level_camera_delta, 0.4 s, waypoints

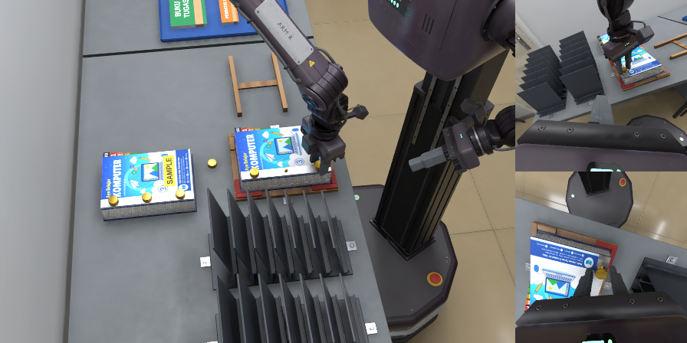R 146 1170 854, 0 100 0, 47 0 -88, 31. L 335 1065 776, -86 51 -8, 12 35 93, 0. Base. Camera 1252, 0 82 58, 100 0 0

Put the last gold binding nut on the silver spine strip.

R501500500500500500469 L500500500500500500500 B500500500
